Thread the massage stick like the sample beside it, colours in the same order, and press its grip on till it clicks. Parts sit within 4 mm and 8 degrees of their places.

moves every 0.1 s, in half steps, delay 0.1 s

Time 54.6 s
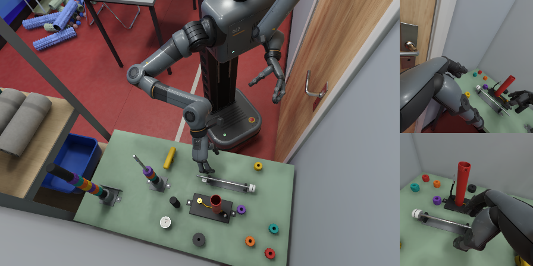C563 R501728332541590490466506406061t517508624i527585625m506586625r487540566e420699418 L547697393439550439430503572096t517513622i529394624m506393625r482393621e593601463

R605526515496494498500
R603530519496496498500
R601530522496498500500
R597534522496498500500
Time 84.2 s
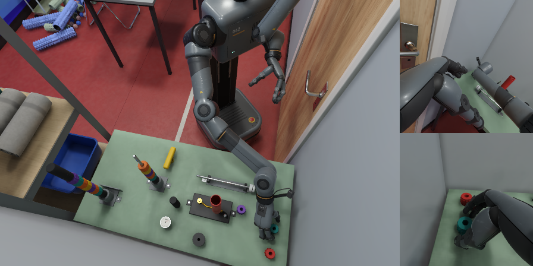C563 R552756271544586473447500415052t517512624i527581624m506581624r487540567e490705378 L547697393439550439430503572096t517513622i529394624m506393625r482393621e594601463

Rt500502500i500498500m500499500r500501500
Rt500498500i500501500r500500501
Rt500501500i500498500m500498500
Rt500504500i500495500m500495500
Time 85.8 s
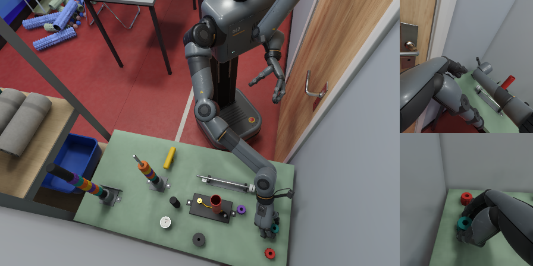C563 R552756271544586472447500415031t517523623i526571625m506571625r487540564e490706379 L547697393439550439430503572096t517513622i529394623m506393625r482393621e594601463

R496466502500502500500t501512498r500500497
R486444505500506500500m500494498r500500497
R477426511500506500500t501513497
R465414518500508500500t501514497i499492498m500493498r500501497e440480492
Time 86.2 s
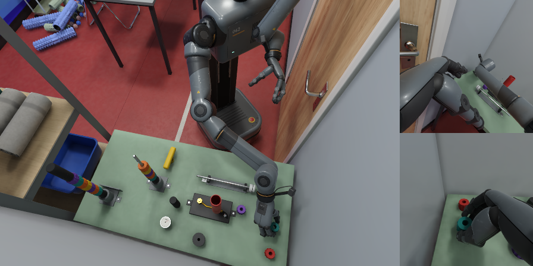C563 R550746272543586471444500417031t517523624i526570625m506571624r487540560e487704378 L547698393439550439430503572096t517513622i529394623m506393625r482393621e594601463

R452408523500508500500t501515497
R444410527500508500500t501516496i499491498m500492498
R442412528502508500500r500501499
R438416528502508500500
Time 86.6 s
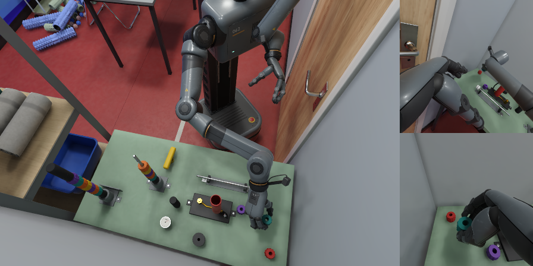C563 R539727277541585468439500421031t517523624i526570625m506570624r487541557e473701377 L547698393439550439430503572096t517513622i529394624m506393625r482393621e594601463

R436418528500508500500e439474506
R430424530500508500500e437472510
R424428531502508500500e439474514
R420432533502508500500e439474518
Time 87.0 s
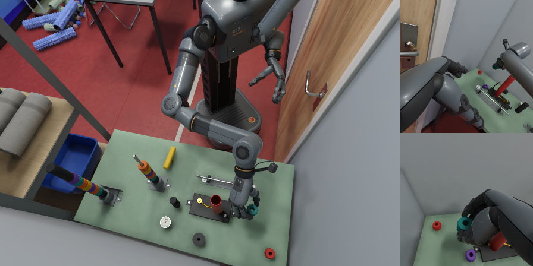C563 R524710283539585465434500425031t516523623i526570625m506570625r487542557e460696379 L547697393439550439430503572096t517513622i529394623m506393625r482393621e594601463

R416438533502508502500e436472522
R414444533502508502500
R412448534500510500500
R408452536500510500500
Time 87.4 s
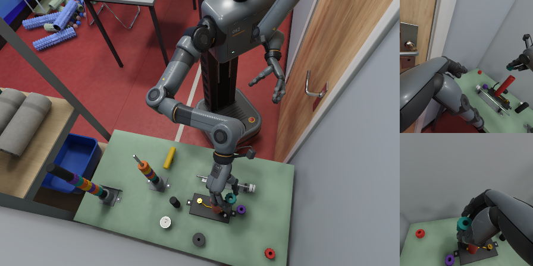C563 R506697291537586463430500429031t516523623i526570625m506570625r487542557e446690384 L547697393439550439430503572096t517513622i529394623m506393625r482393621e594601463

R405454538502508500500
R407456538502508500500
R407458540500510500500
R409458540500510500500
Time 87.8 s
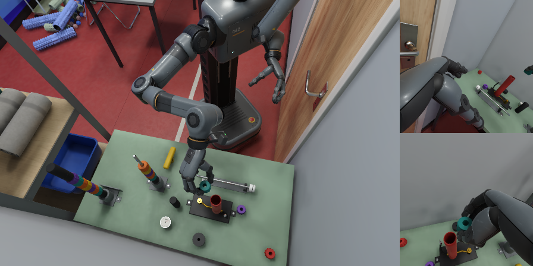C563 R486687299534585461425500434031t516523623i526570625m506570625r487542557e432685393 L547697393439550439430503572096t517513622i529394624m506393625r482393621e594601463

R409458542502508500500
R407458542502508500500
R409460542502510500500
R407458544502510502500
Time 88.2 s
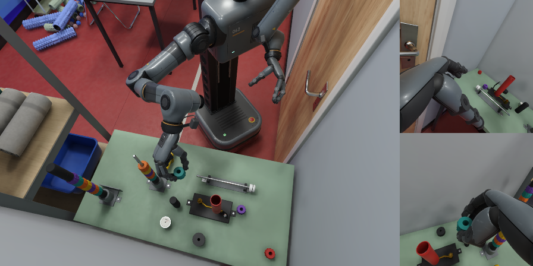C563 R466677308532585459421500439031t516523623i526570625m506570625r487542557e424687403 L547697393439550439430503572096t517513622i529394623m506393625r482393621e594601463

R405460546500510502500e484514533
R407462544500510500500
R409464542502510500500t503516496r500501500
R418474535502508500500
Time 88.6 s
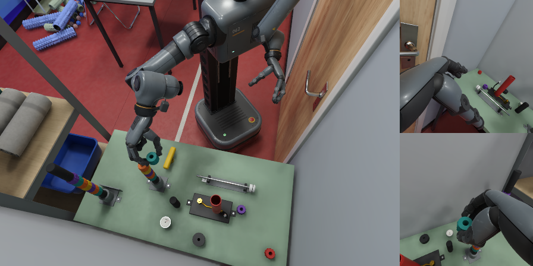C563 R446668318529585457417500444031t516523623i526570625m506570625r487542557e421691410 L547697393439550439430503572096t517513622i529394624m506393625r482393621e594601463

R430486524500508500500
R449502509
R472512498
R488510495502502502500
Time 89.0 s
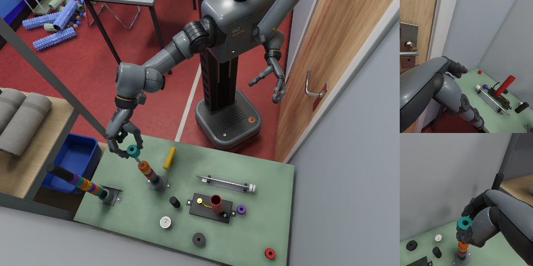C563 R432666322527585456415500448030t518523623i526570625m506570625r486543557e420694413 L547697393439550439430503572096t517513622i529394623m506393625r482393621e594601463

hold
hold
hold
Rt501515496
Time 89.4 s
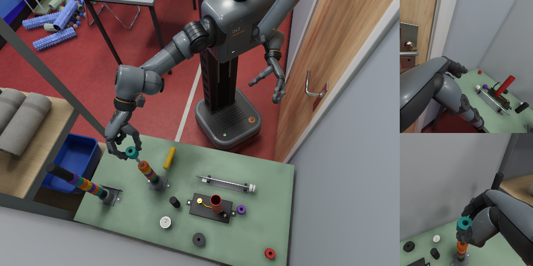C563 R432667321526586456414500448030t518523623i526570625m506570625r486543557e420694413 L547697393439550439430503572096t517513622i529394624m506393625r482393621e594601463

hold
R500502502
hold
R502504502
R500508500
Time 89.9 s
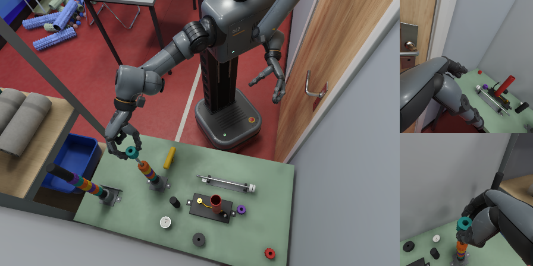C563 R432668321526586456414500448031t517523623i526570625m506570624r486543557e420695414 L547698393439550439430503572096t517513622i529394623m506393625r482393621e594601463

R498510500
R498510500
R500510498
R500510500
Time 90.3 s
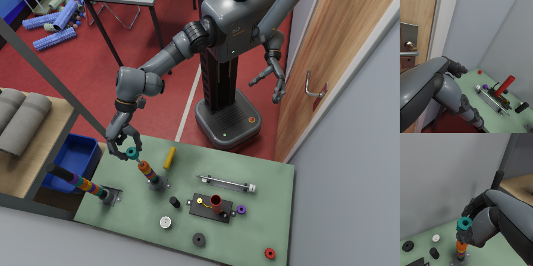C563 R431670321526586456414500448031t517523623i526570625m506570624r486543557e420696414 L547698393439550439430503572096t517513622i529394623m506393625r482393621e594601463

R500510500
hold
hold
R502502502
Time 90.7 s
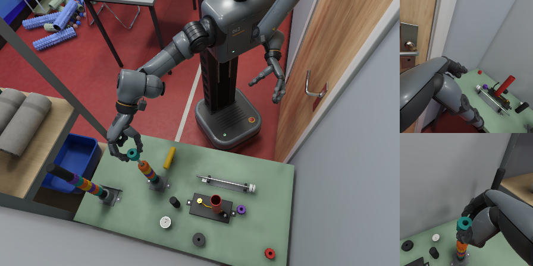C563 R431672321526586456414500448031t517523623i526570625m506570624r486543557e420697415 L547697393439550439430503572096t517513622i529394623m506393625r482393621e594601463

R502518502t500515497m500492497
R500540500
R500560500e500532532
R500570500e502536538
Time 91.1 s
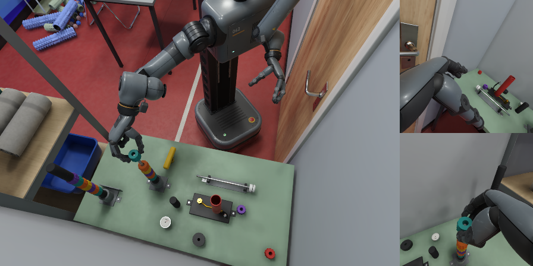C563 R432676321526586456414500448031t517522623i526569625m506570624r486543557e421700417 L547697393439550439430503572096t517513622i529394623m506393625r482393621e594601463

R500564502e504534532
R502550502t501512498i500495499m500495498e504526524
R502528502t500504500i500498500m500498500e503514514
R500512500t500499500i500501500m500501500e501506508
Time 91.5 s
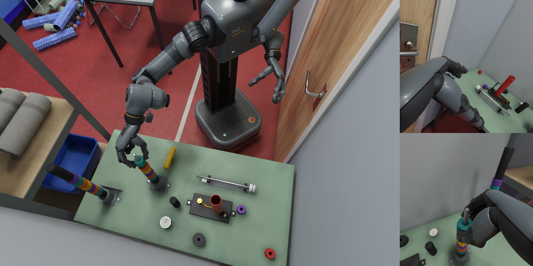C563 R432689321526586456414500448031t516522623i526569625m506570624r486543557e421707424 L547698393439550439430503572096t517513622i529394624m506393625r482393621e594601463

R500504500t500499500i500501500m500501500e500502502
Rt500499500i500502500m500502500
R502498500t500498500i500502500m500502500
R500498500t500495500i501507500m500506500r500499501
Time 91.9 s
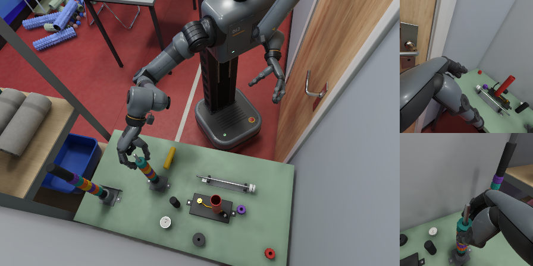C563 R432691321526586456414500448035t516520624i526571625m506572624r486543557e421708425 L547698393439550439430503572096t517513622i529394624m506393625r482393621e594601463

R502500500t501490500i501511500m500510500r500499505
Rt501492500m500509500r500497507
Rr500498507
R498498500r500499505
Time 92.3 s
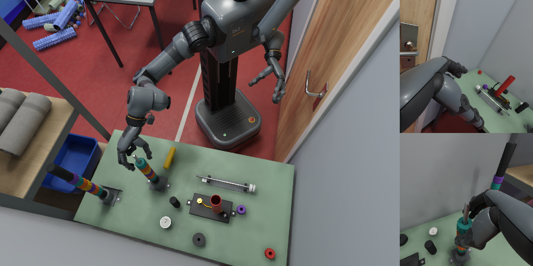C563 R432691321526586456414500448052t517512624i527581625m506581625r487541561e422708425 L547697393439550439430503572096t517513622i529394624m506393625r482393621e594601463

hold
R498498506500498500500t500504500i500499500m500499500r500500502
R493498514500494500500t500510500i500497500m500496500r500500499
R486496525502490502500t500502500i500499500m500499500r500500501
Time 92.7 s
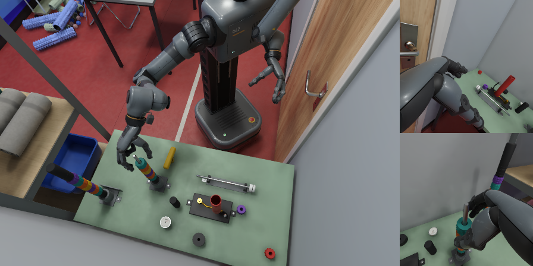C563 R431691322527586456415500448055t517511624i527583625m506583625r487540566e422708425 L547698393439550439430503572096t517513622i529394624m506393625r482393621e594601463

R480492535504486504500t500507499i500496499m500496499r500500499
R479492543504482504500t500496500i500499500m500501500r500500501
R483492547504480506500m500501500
R497496548506478506500i500501500
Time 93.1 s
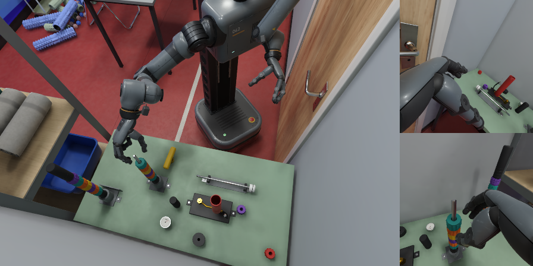C563 R428690329529587461421499439045t517518623i526579624m506579624r487540566e421710430 L547698393439550439430503572096t517513622i529394623m506393625r482393621e594601463

R517498545506478506500t500498500i500501500e498506530
R542502537504476506500e498506524
R562508526504474506500e501506514
R571514513506474506500e500502504
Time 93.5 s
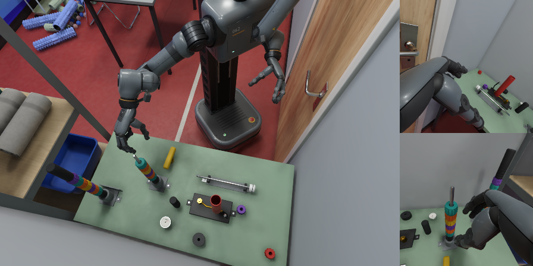C563 R433690339531590469434497425051t517513624i527580625m506581624r487540567e421712437 L547698393439550439430503572096t517513622i529394624m506393625r482393621e594601463

R576516503506474506500
R581520493504472506500
R587522486503470508500
R591524480503468508500
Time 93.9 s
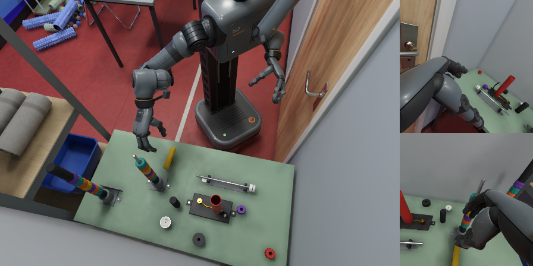C563 R450694340531593479451496413051t517513624i527580625m506581624r487540567e421711434 L547697393439550439430503572096t517513622i529394623m506393625r482393621e594601463

R596528476501468508500
R598532470501470510500 L500500500
R596532466501470510500
R596534464501472510500e499468448
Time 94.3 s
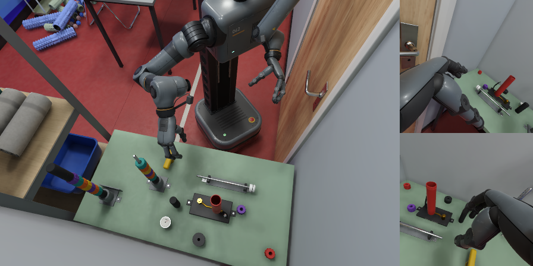C563 R468700335528595487470495405051t517513624i527580625m506581624r487540567e421708428 L547697393439550439430503572096t517513622i529394623m506393625r482393621e593601463

R595536462499474510500e504464444
R593536458499474510500
R593536456499474510500
R591538454499476510500
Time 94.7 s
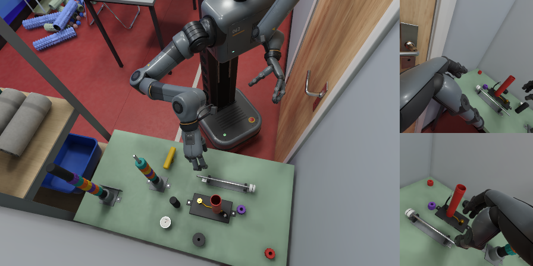C563 R492709326520598494494495400051t517513624i527580625m506581624r487540567e423698411 L547697393439550439430503572096t517513622i529394624m506393625r482393621e593601463

R585540451497478510500
R577540449497480508500
R569540448497484508500
R561540450497486508500
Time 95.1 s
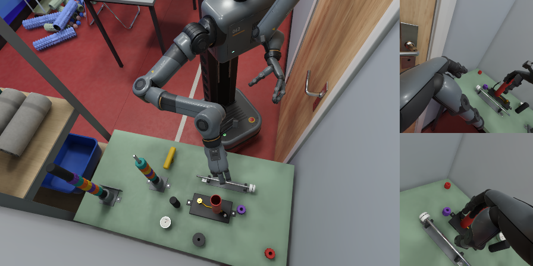C563 R509718316513599496510495401051t517513624i527580625m506581624r487540567e433696397 L547698393439550439430503572096t517513622i529394623m506393625r482393621e593601463

R555544447497486508500
R546548443497486510500
R538552438497488510500
R530558440497490510500
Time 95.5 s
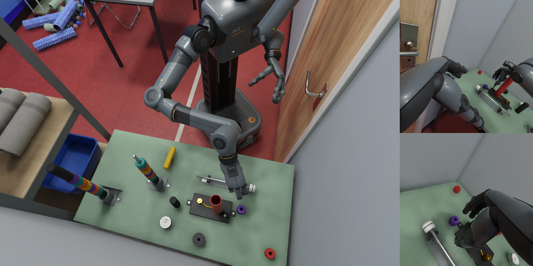C563 R520728304506600496521495402051t517513624i527580625m506581624r487540567e445699388 L547698393439550439430503572096t517513622i529394624m506393625r482393621e593601463

R520566445497490510500
R511562459497492508500
R502550474498494506500
R497532488498496504500
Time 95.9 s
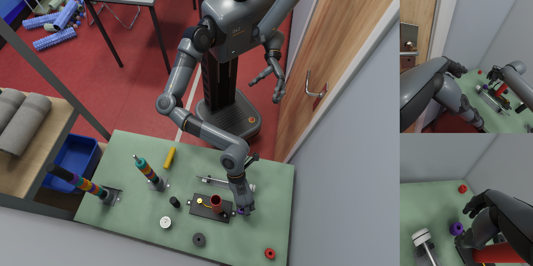C563 R524741294499600496528496404051t517513624i527580625m506581624r487540567e454703384 L547698393439550439430503572096t517513622i529394623m506393625r482393621e593601463

R496514496
hold
hold
hold
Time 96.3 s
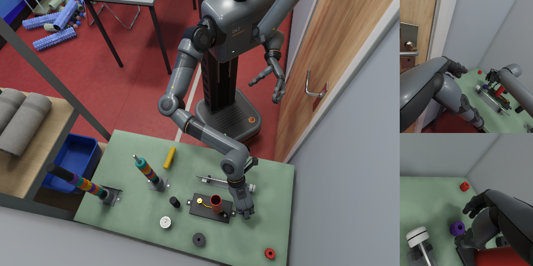C563 R523744293498600495529496405051t517513624i527580625m506581624r487540567e454703384 L547697393439550439430503572096t517513622i529394623m506393625r482393621e593601463

R500504498
R500508498
R500510498
R500512498
R498512498
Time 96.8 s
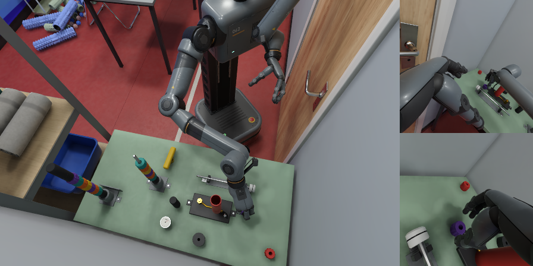C563 R523745292498600495529496405051t517513624i527580625m506581624r487540567e455704384 L547698393439550439430503572096t517513622i529394623m506393625r482393621e593601463

R498510498
R498510498t500501500
R498510498t500506500i500497500m500498500r500500499
R498510498t500501500i500499500m500500501r500501500
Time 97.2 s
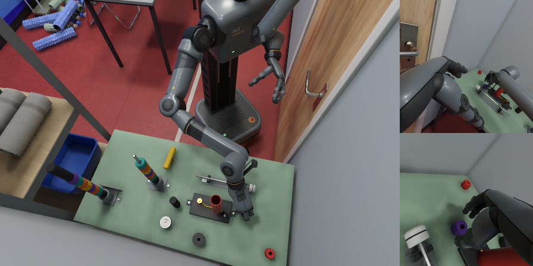C563 R523748292498600495529496405051t517513624i527580625m506581624r487540567e455705385 L547697393439550439430503572096t517513622i529394623m506393625r482393621e593601463

R498510496t500506500i500497500m500497500r500500499
R498510496t500499500i500499500m500498500r500500501
R498510498
R498510498
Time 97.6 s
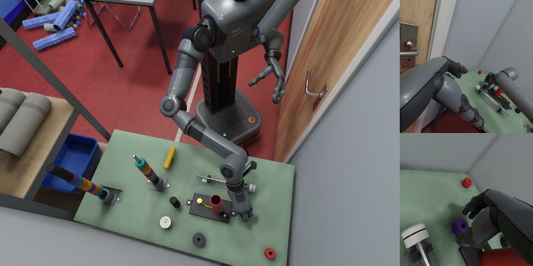C563 R522750291498600495529496405044t517517624i526578625m506579625r487540566e456705385 L547698393439550439430503572096t517513622i529394623m506393625r482393621e593601463

R498510498
R500510498
R500512496
R498510496
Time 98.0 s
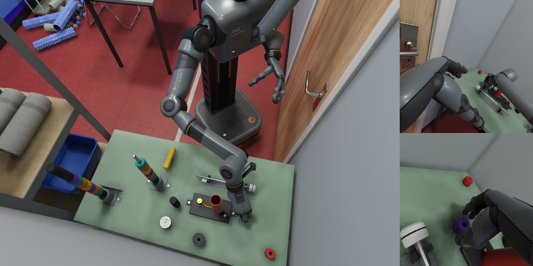C563 R522753291498600495529496405046t517515624i526578625m506578625r487540567e456706385 L547697393439550439430503572096t517513622i529394623m506393625r482393621e593601463

R498508498
R498510498
hold
R500502500
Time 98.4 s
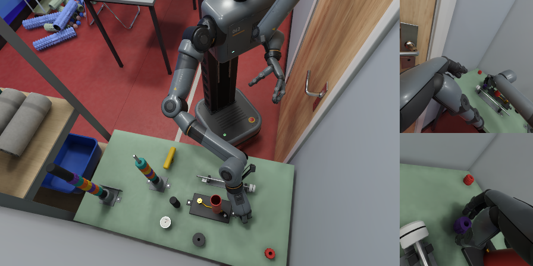C563 R521755290498600495529496404046t517515624i526578625m506578625r487540567e457707385 L547697393439550439430503572096t517513622i529394623m506393625r482393621e593601463

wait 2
Rt500502500i500498500m500498500
Rt500505500i500495500m500495500
Rm500495500
Rt500505500i499495500m500495500
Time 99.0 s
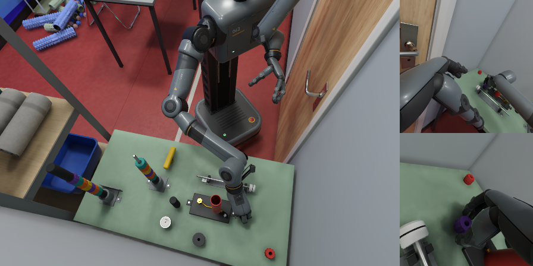C563 R522755290498600495529496405040t517518624i526575625m506575625r487540567e457707385 L547698393439550439430503572096t517513622i529394623m506393625r482393621e593601463

Rt500504500i499495500m500495500
Rt500504500i499494500m500495500
Rt500499500i500499500m500495500
Rt501506499i500498499m500498499r500500499
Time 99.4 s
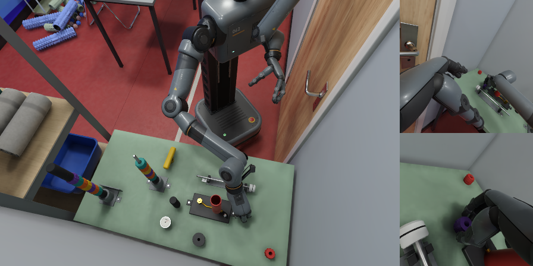C563 R522755290498600495529496405033t517521624i526571625m506571625r487540567e457707385 L547698393439550439430503572096t517513622i529394624m506393625r482393621e593601463

Rt501513497i500495498m500497498r500500497
Rt501518496i499492498m500495498
R500498500m500494498r500500497
R500486500m500492498r500500497
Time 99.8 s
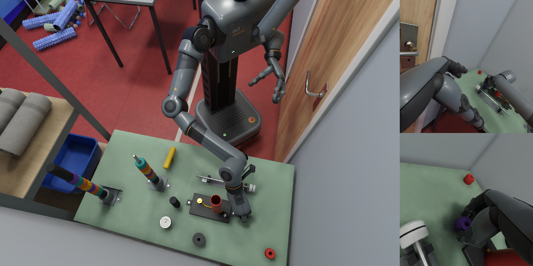C563 R522755290498600495529496405031t517522623i526570624m506570624r487540565e457707385 L547698393439550439430503572096t517513622i529394624m506393625r482393621e593601463

R502468502r500500497
R501452510r500500497
R503442518e480478497
R504438528t502516497r500500497e476476498
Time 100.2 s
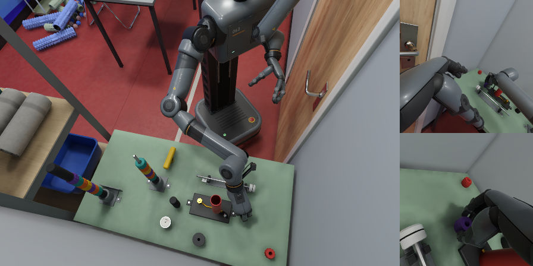C563 R522749291498600495529496405031t516523623i526570624m506570625r487540561e456705385 L547698393439550439430503572096t517513622i529394623m506393625r482393621e593601463

R504434536e472478504
R493430546e463474508
R483426553500502500500r500501498
R473430552500504500500
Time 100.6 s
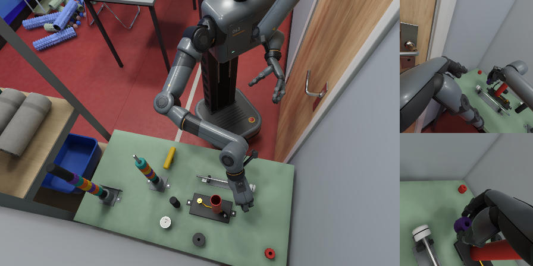C563 R522735298498600495529495405031t516523624i526570624m506570625r487540558e449700385 L547698393439550439430503572096t517513622i529394624m506393625r482393621e594601463

R465434550502506500500
R457440547502508500500r500502499
R449444545502510500500
R443446546502510500500
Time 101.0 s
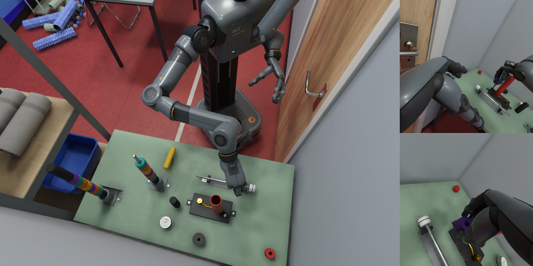C563 R514720309498600494525495403031t516523624i526570624m506570625r487542557e438693390 L547698393439550439430503572096t517513622i529394624m506393625r482393621e594601463

R435444548502512500500
R429442548502516502500
R423442545502518502500
R421442543502518500500
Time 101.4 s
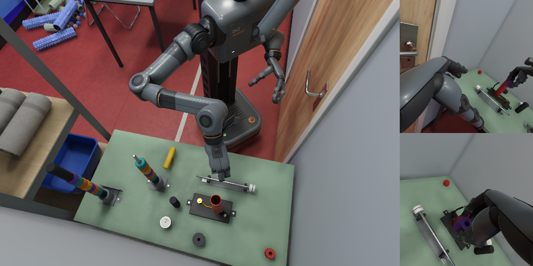C563 R501708320497600495516495401031t516523624i526570624m506570625r486543556e427686399 L547697393439550439430503572096t517513622i529394623m506393625r482393621e594601463

R417444541500520500500
R415446539502522502500
R413446537502524502500
R410446532502526500500
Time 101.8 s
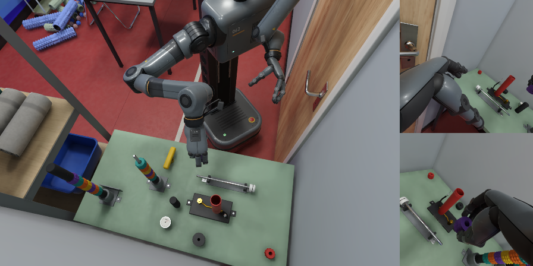C563 R483696329497600495501495400031t516523624i526570624m506570625r486543556e421688409 L547697393439550439430503572096t517513622i529394623m506393625r482393621e594601463

R408448526502528500500
R407448520502530502500e485488523
R405448514502532502500e478466527
R403450506502534500500e474452532
